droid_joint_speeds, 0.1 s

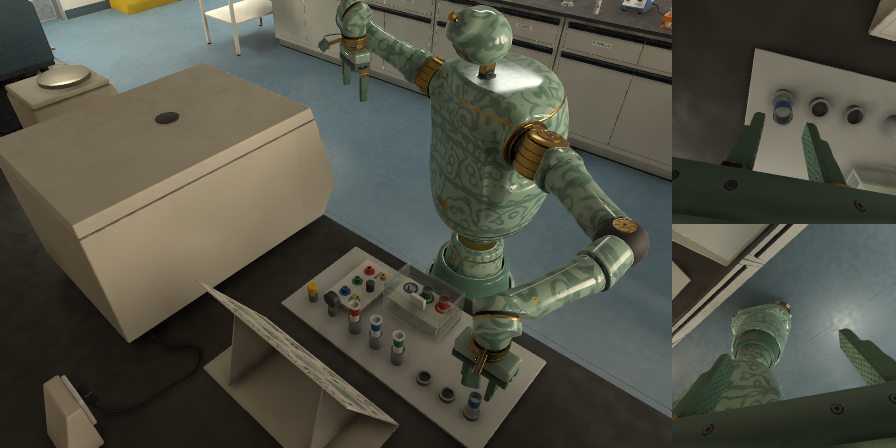R joints 128 58 -79 122 -111 144 -165, 328 -248 361, 0 0 -100, 0 -100 0, 110. L joints 111 82 -110 81 124 -100 54, 424 584 115, 0 0 -100, 42 -91 0, 40. Torso joints 320. Base. Camera 850 1004 990, -26 -72 -64, -93 36 -3

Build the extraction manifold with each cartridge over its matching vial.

[0.00, 0.01, 0.00, 0.00, 0.00, 0.00, -0.01, 0.00, -0.11, -0.01, -0.03, 0.02, -0.09, 0.16, -0.04, 0.64, 0.000, 0.000, 0.000, 0.00]
